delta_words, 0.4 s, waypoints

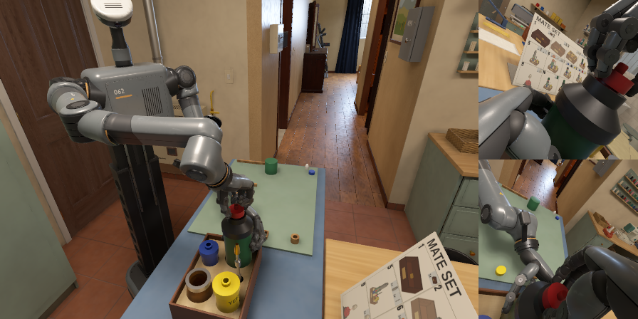R -29 430 549, 0 100 0, 67 0 74, 35, tips 17 24 124, 26 75 125, 6 77 125, -13 40 65. L -22 549 557, -43 34 -83, -89 -1 46, 72, tips 17 -4 124, 28 -93 125, 6 -93 124, -14 -43 56. Base. Camera 663, -2 46 89, 100 4 0

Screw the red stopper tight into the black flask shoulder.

R right 4 up 5 away 1 ccw 8 close 15t500510498i499495499m500493498r500500496 L down 1 tipaway 0 close 15t499486500i502507501m499507500r500500500 B500500500
